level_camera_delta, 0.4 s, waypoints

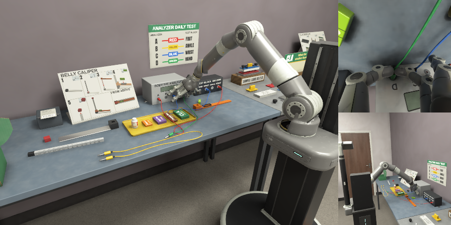R 90 571 1434, -42 85 32, -82 -21 -53, 0, tips 0 -14 158, 30 96 176, 0 9 160, -30 98 175. Base. Camera 604, 0 43 90, 100 1 0

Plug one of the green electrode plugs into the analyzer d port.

R500500500500499500515t500489501i500522487m500513500r500522486 B500500499
